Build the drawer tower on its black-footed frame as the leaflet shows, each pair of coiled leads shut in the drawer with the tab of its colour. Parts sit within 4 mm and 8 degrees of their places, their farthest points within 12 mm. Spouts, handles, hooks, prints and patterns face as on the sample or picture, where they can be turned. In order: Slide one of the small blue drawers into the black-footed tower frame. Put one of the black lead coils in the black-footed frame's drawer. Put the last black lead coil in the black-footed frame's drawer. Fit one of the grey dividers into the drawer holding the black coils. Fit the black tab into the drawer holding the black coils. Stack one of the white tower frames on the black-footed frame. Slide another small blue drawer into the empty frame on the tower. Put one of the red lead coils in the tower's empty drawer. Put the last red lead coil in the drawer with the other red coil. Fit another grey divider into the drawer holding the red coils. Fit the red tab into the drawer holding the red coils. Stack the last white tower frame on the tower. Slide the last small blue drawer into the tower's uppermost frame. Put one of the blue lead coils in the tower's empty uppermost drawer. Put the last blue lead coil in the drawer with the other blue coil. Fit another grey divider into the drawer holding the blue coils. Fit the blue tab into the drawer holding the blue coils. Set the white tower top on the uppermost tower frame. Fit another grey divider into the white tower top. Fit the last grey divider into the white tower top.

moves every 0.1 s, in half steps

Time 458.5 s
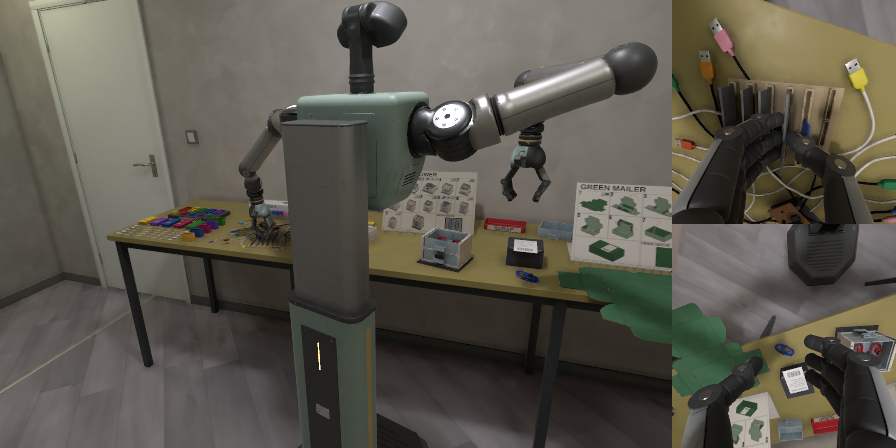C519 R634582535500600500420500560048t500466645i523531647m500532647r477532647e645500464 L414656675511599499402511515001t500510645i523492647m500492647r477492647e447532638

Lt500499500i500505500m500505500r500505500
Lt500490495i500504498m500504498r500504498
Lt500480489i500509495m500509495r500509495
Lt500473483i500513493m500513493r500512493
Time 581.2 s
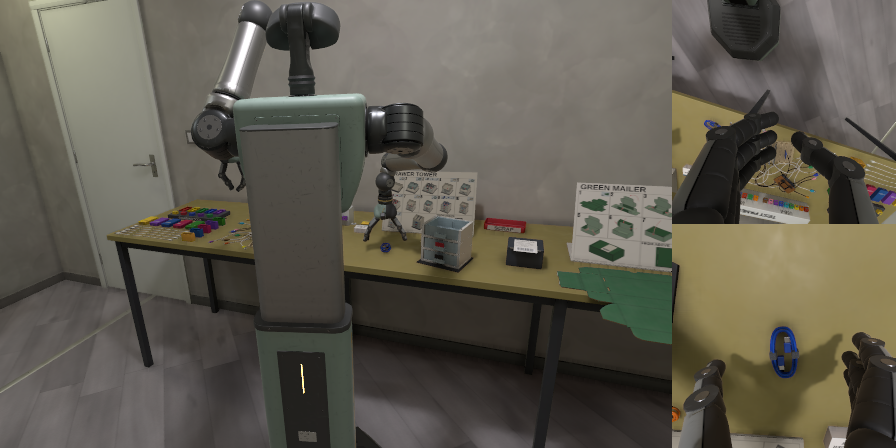C519 R544649638500600500401500515126t500424644i523580644m500572646r477576645e575559575 L408582601500600500401500512015t500517644i523485646m500484646r477485646e446456559

Rt500506501i500489503m500490500r500489501
Rt500501500i500489501m500491500r500490500
Rt500498500i500490500m500490500r500491500
Rt500501500i500490500m500490500r500490500
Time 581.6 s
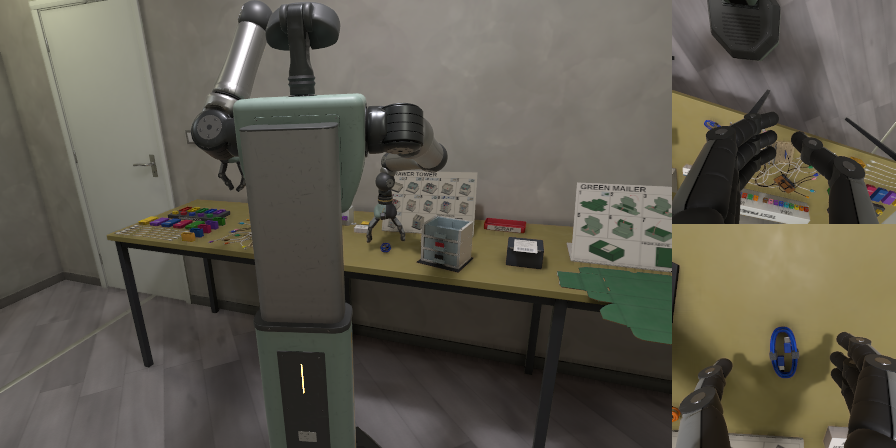C519 R544649638500600500401500515113t500429645i523565647m500560646r477562646e575559575 L408582601500600500401500512015t500517644i523485646m500484646r477485646e446456559

Rt500506500i500490500m500489500r500489500
Rt500509500i500489500m500489500r500489500
Rt500511500i500489500m500488500r500489500
Rt500511499i500489500m500488500r500489500
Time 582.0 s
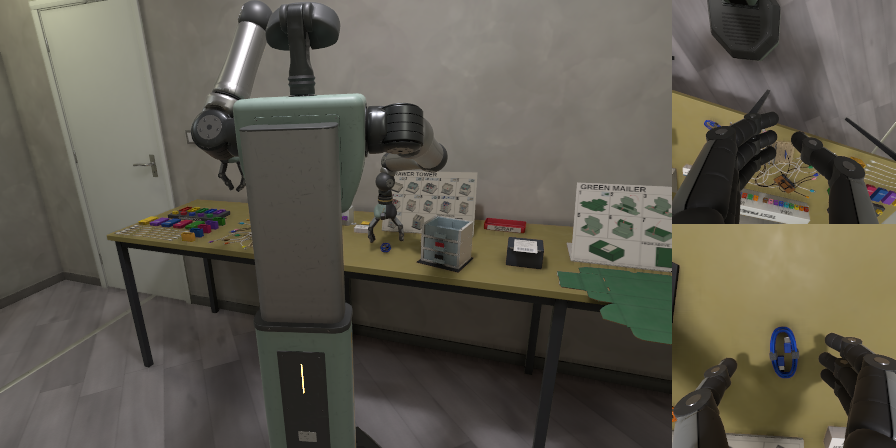C519 R544649638500600500401500515092t500437645i523552646m500546646r477549646e575559575 L408582601500600500401500512015t500517644i523485646m500484646r477485646e446456559

Rt500511499i500489500m500495500r500488500
Rt500511499i500488500m500495500r500495500
Rt500511500i500495500m500496500r500495500
Rt500512500i500495500r500496500
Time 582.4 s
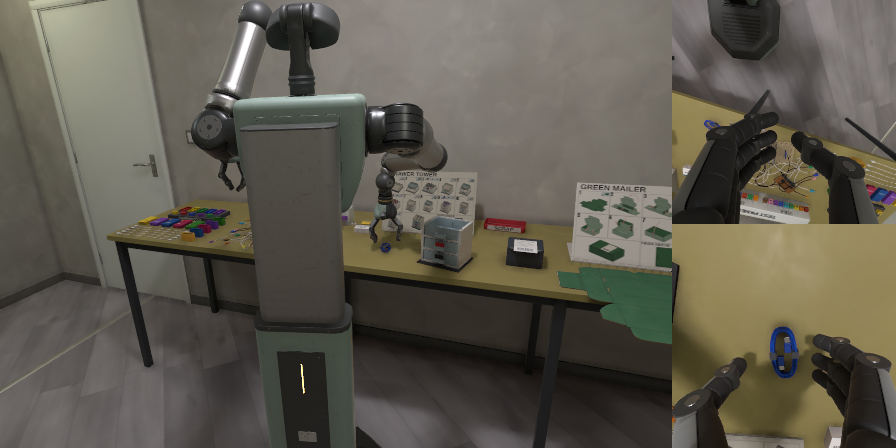C519 R544649638500600500401500515072t500449645i523540646m500539646r477540646e575559575 L408582601500600500401500512015t500517644i523485646m500484646r477485646e446456559

Rt500512500i500496500
Rt500501500i500498500r500499500
Rt500510499i500492499m500493499r500493499
Rt500502500i500499500m500499500r500499500
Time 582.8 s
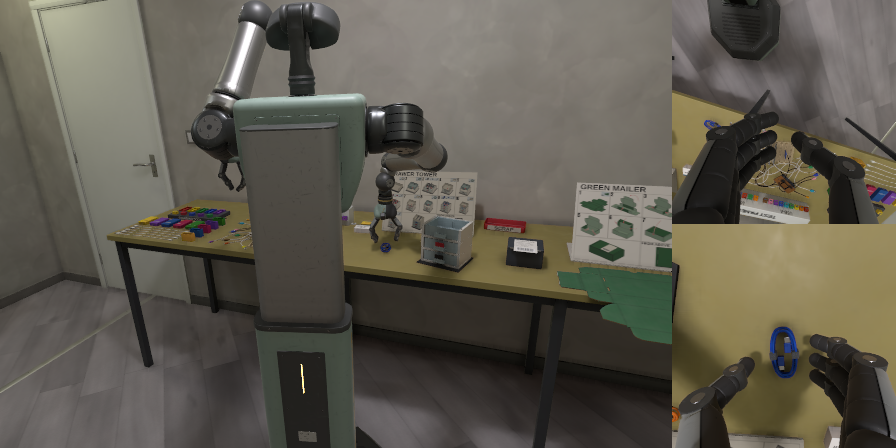C519 R544649638500600500401500515061t500457645i523537646m500535646r477536646e575559575 L408582601500600500401500512015t500517644i523485646m500484646r477485646e446456559

Rt500505500m500501500
R501496498503500499500
Re500492504
Rr500501500
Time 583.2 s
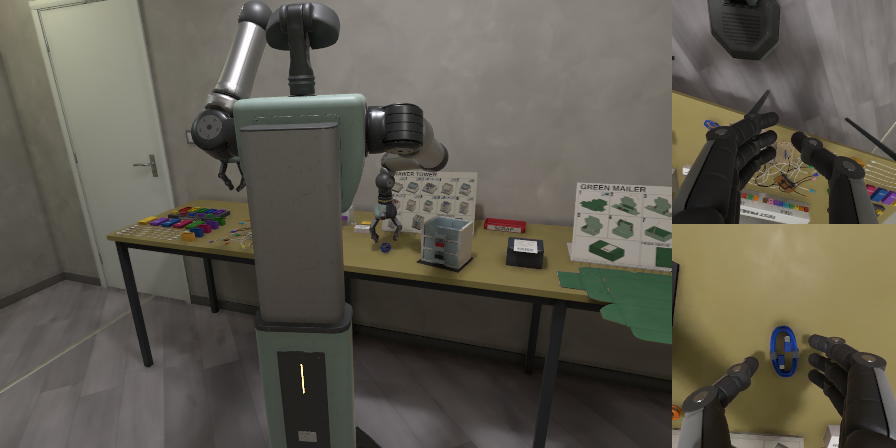C519 R544649638500600501401500515057t500461645i523536646m500536646r477536646e576559575 L408582601500600500401500512015t500517644i523485646m500484646r477485646e446456559

R499498497
hold
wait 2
R502510505
R503522514498502499500e469492518
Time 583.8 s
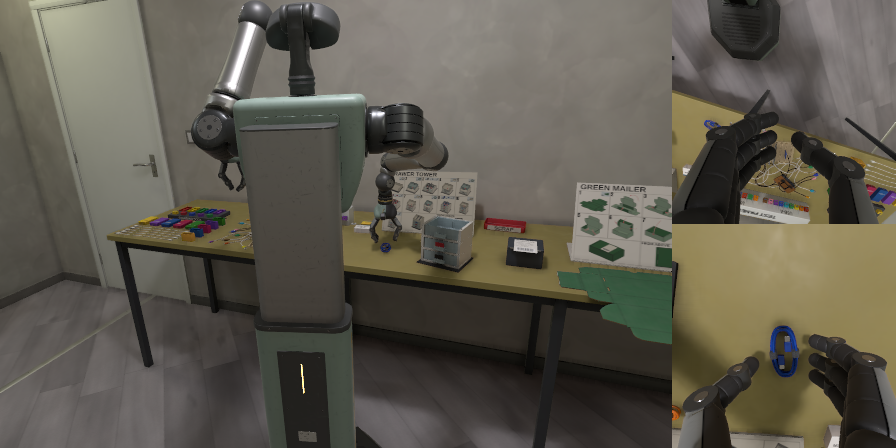C519 R545650639500600501401500515057t500462645i523536646m500536646r477536646e575559576 L408582601500600500401500512015t500517644i523485646m500484646r477485646e446456559

R501532513e462496519
R500532511
R499530502
R501522498
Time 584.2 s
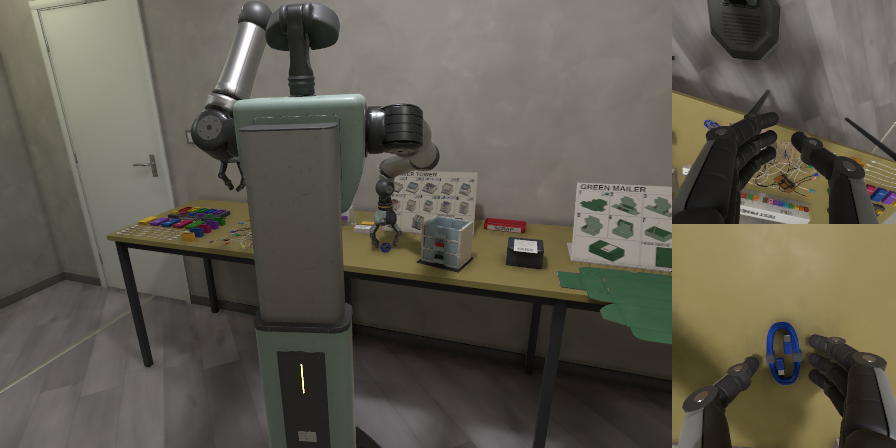C519 R545657642500600499401501516057t500462645i523536646m500536646r477536646e569559578 L407582601500600500401500512015t500517644i523485646m500484646r477485646e446456559

R499512497
hold
hold
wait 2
Rt500503500i500497500m500497500r500497500
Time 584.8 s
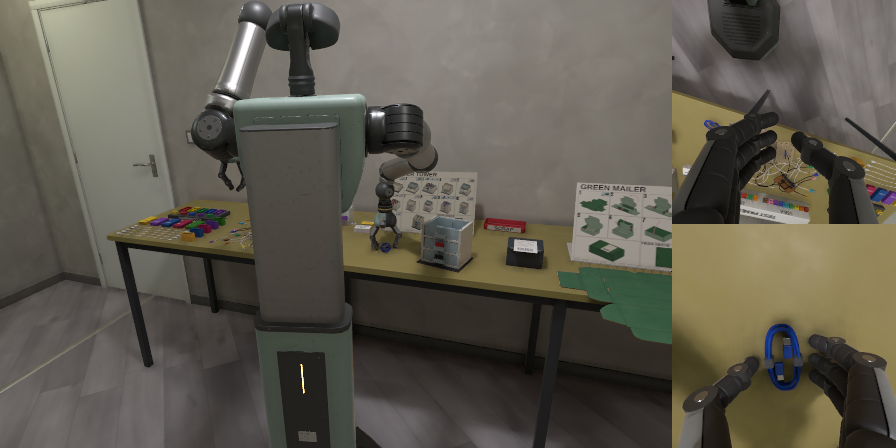C519 R545659642500600500401500516057t500462645i523536646m500536646r477536646e568560578 L408582601500600500401500512015t500517644i523485646m500484646r477485646e446456559

Rt500507500i500493500m500493500r500493500
Rt500510500i500490500m500490500r500490500
Rt500503500i500499500m500499500r500499500
Rt500513497i500494499m500494499r500494499
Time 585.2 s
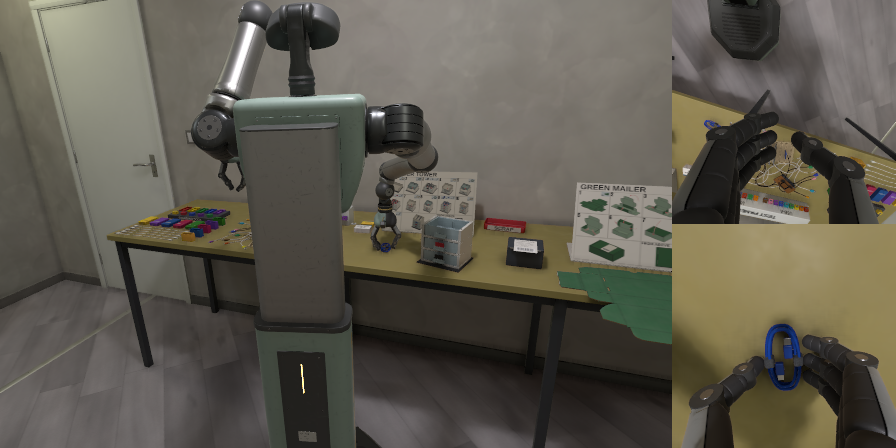C519 R545659642500600500401500516044t500468645i523530647m500530646r477530647e568560578 L408582601500600500401500512015t500517644i523485646m500484646r477485646e446456559

Rt500522493i500489497m500489497r500489497
Rt500528489i500485496m500484496r500485496
Rt500524491r500487497
R502488496t500523492i500487497m500483496r500486497
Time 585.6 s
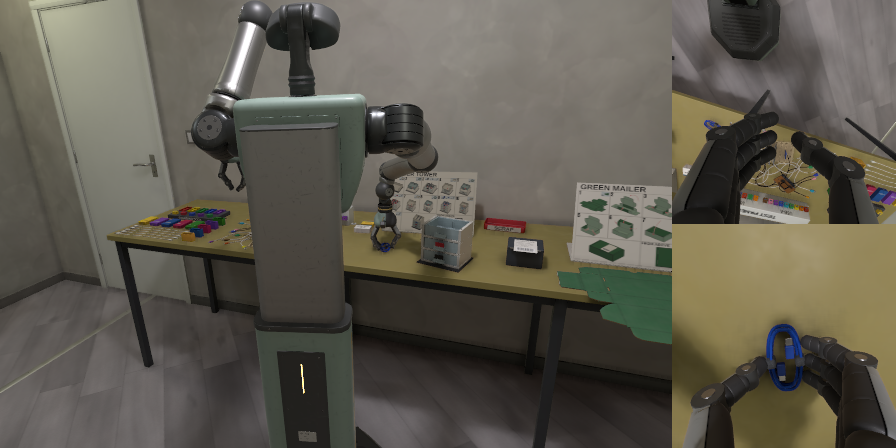C519 R545659642500600500401500516040t500473644i523527646m500530646r477528646e568560578 L408582601500600500401500512015t500517644i523485646m500484646r477485646e446456559

R502470496t500522493i500488497m500484497r500487497
R508446492502502501500t500521494
R520424482502508501500t500520494i500489498m500485497r500488498e550456495
R535410473500514500500t500520494i500490498m500486497r500489498e562434491
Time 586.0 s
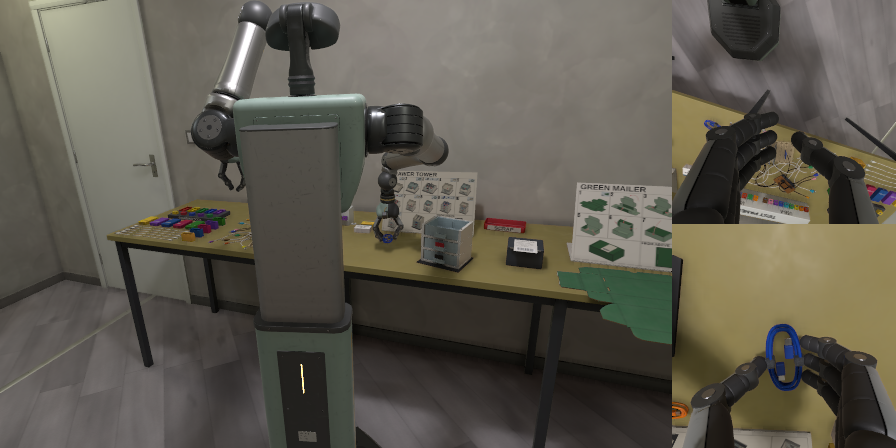C519 R548646640500600501402500520040t500472644i523527646m500529646r477527646e576555577 L407582601500600500401500512015t500517644i523485646m500484646r477485646e446456559

R544408466500516500500t500520494i500491498m500487497r500490498e566420486
R550410462500518500500t500519494e564420481
R551412460497520501500t500518494i500492498m500488497e556418475
R553416459497520501500t500517495r500491498e552420467
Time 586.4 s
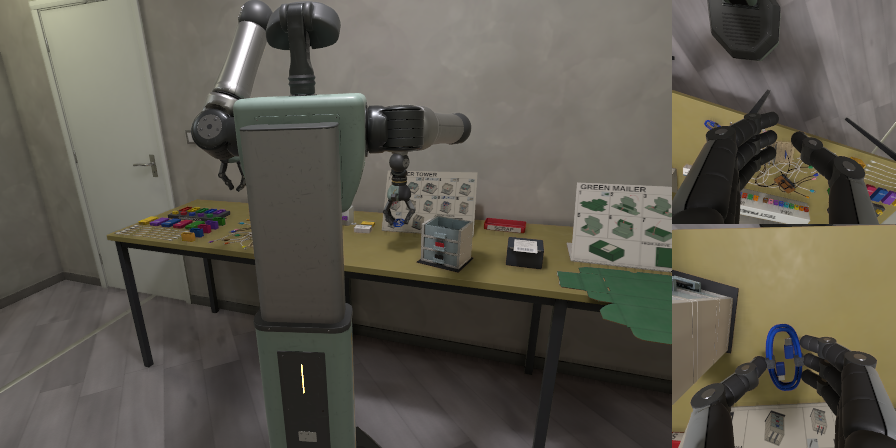C519 R559627632500600501406500533040t500472644i523527646m500529646r477527646e591537571 L408582601500600500401500512015t500517644i523485646m500484646r477485646e446456559

R559422457500518500500e553418461 Le499504502
R565432451500518500500e553422450
R572438445500518500500e549426444
R576458441498518499500e547444439
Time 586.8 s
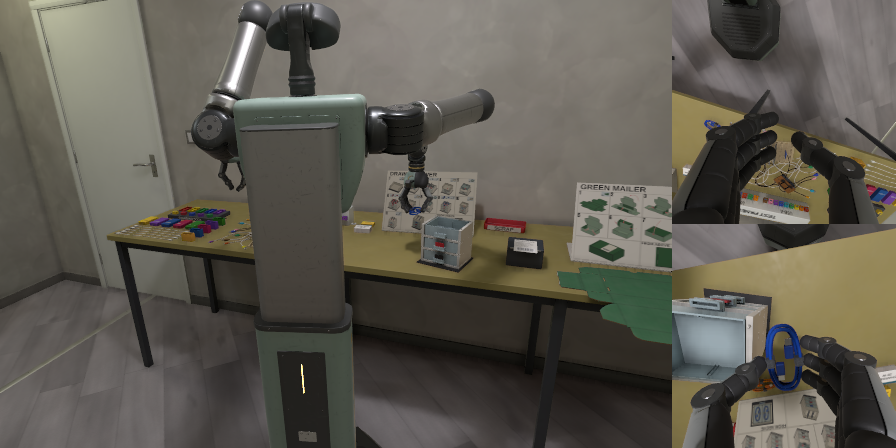C519 R574614621500600501411500546040t500471644i523527646m500529646r477527646e603520560 L408582601500600500401500512015t500517644i523485646m500484646r477485646e446456559

R582478438498520499500e546472437
R583500439498520499500e547498433
R580516442500518500500e541510437
R566522449500516500500e533516446
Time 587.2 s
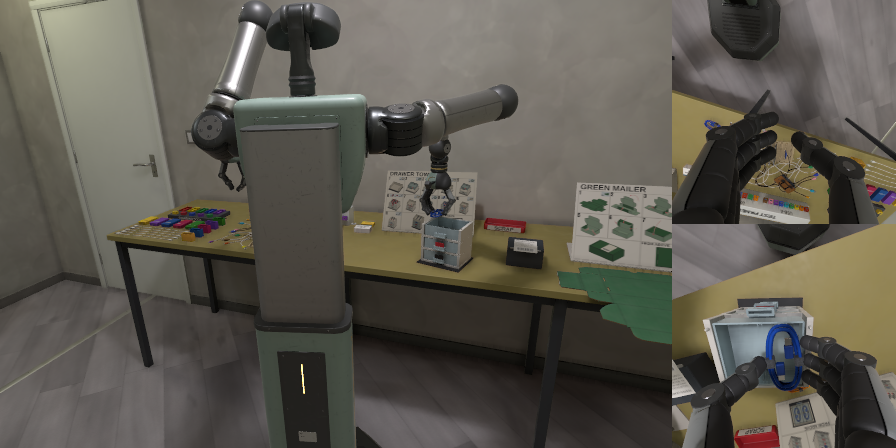C519 R592615608500600501419500558040t500471644i523527646m500529646r477527646e613517544 L408582601500600500401500512015t500517644i523485646m500484646r477485646e446456559

R548518461500512500500
R527510476498506499500
R508504490
hold
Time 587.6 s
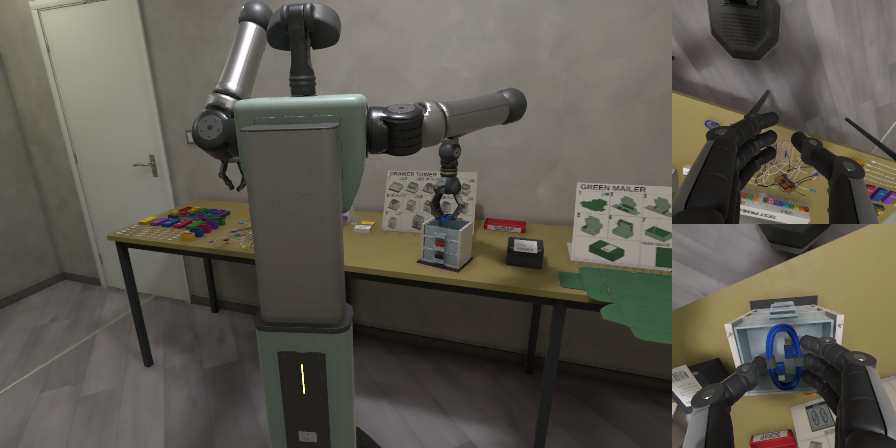C519 R597617604500600500421500561040t500471644i523527646m500529646r477527646e617520538 L408582601500600500401500512015t500517644i523485646m500484646r477485646e446456559

R496498498501500498500
hold
hold
hold
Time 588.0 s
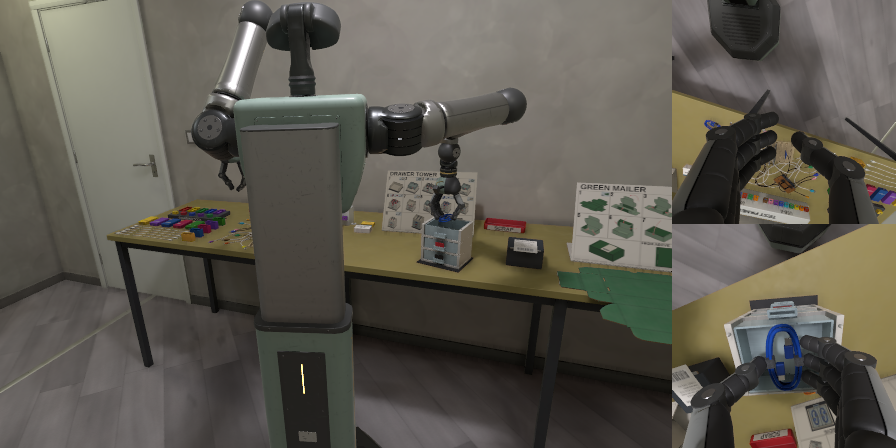C519 R597617604501600500421500562040t500471644i523527646m500529646r477527646e617520538 L408582601500600500401500512015t500517644i523485646m500484646r477485646e446456559

hold
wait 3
R496496498
hold
hold
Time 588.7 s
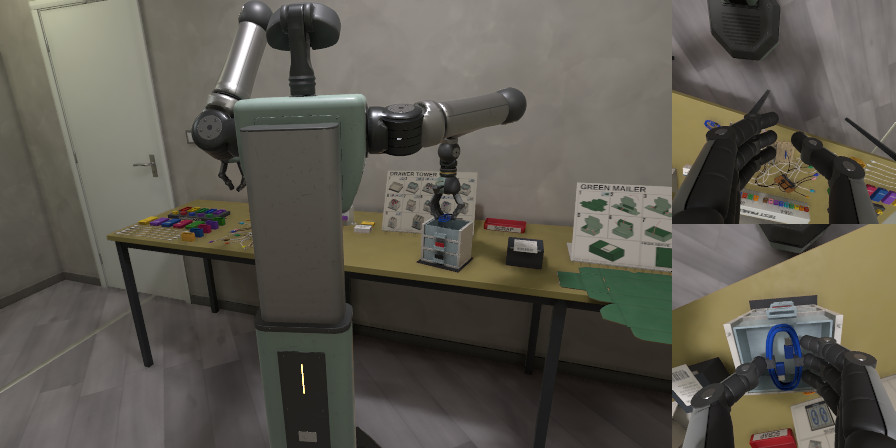C519 R597617604501600500421500562040t500471644i523527646m500529646r477527646e617520539 L408582601500600500401500512015t500517644i523485646m500484646r477485646e446456559

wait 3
Rt500516496i500493499
hold
hold
R503506508
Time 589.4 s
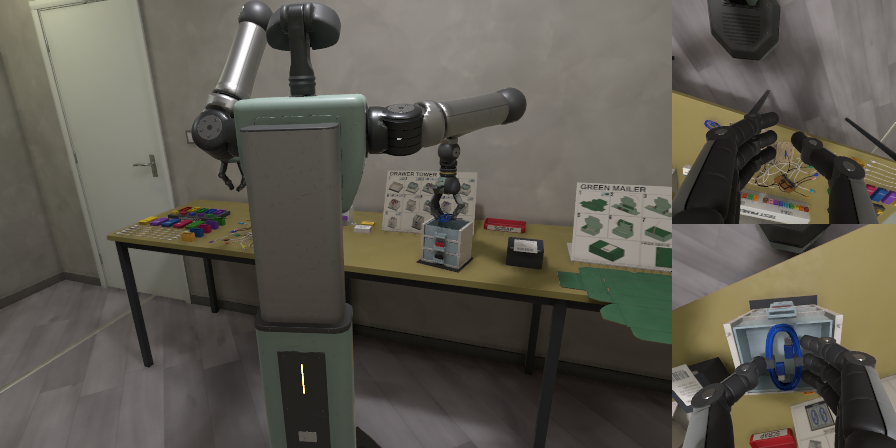C519 R597617605501600501421500562040t500471645i523527646m500529646r477527646e617520539 L408582601500600500401500512015t500517644i523485646m500484646r477485646e446456559

R507514516
R508530516500502500500
R505540513
R502542505
